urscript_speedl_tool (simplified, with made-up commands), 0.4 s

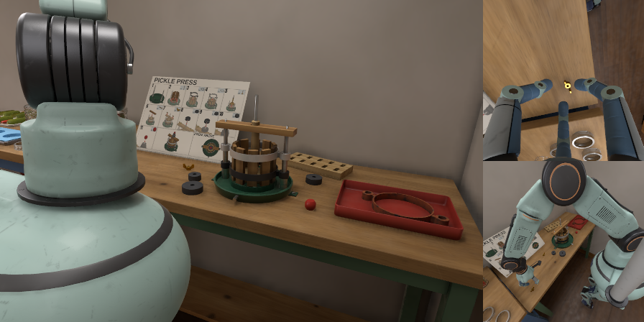R -419 277 928, 1 100 -1, -94 1 -35, 41, tips 0 -29 147, 25 14 147, -25 14 146. Base. Camera 366, 1 32 95, 100 -2 0

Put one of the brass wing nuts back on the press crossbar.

speedl(in_tool([-0.009, 0.016, 0.011, 0.00, 0.01, -0.04]), a=5)
rq_move(181)
set_thumb([0.000, 0.000, 0.000])
set_index([0.000, 0.000, 0.000])
set_middle([0.000, 0.000, 0.000])
set_base([0.000, 0.000, 0.000])
